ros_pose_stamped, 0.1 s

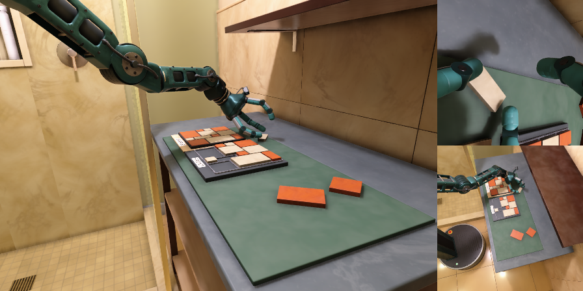R 721 87 52, 57 -60 -56, -43 -80 42, 61, tips 0 -39 153, 33 19 153, -34 20 152. Base. Camera 212 -599 271, 43 85 -31, 89 -46 -5
pose: {position: {x: 0.7213, y: 0.0870, z: 0.0525}, orientation: {x: 0.873, y: -0.125, z: 0.370, w: 0.291}}
gripper: {position: 0.0613}
thumb: {thumb_x: 0.0000, thumb_y: -0.0392, thumb_z: 0.1526}
index: {index_x: 0.0333, index_y: 0.0193, index_z: 0.1528}
middle: {middle_x: -0.0339, middle_y: 0.0196, middle_z: 0.1525}
base: {forward: 0.0000, left: 0.0000, turn_left: 0.000}

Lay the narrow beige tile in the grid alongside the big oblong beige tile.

pose: {position: {x: 0.7207, y: 0.0858, z: 0.0414}, orientation: {x: 0.873, y: -0.126, z: 0.371, w: 0.290}}
gripper: {position: 0.0618}
thumb: {thumb_x: 0.0000, thumb_y: -0.0396, thumb_z: 0.1525}
index: {index_x: 0.0336, index_y: 0.0195, index_z: 0.1528}
middle: {middle_x: -0.0340, middle_y: 0.0196, middle_z: 0.1526}
base: {forward: -0.0001, left: 0.0000, turn_left: 0.000}
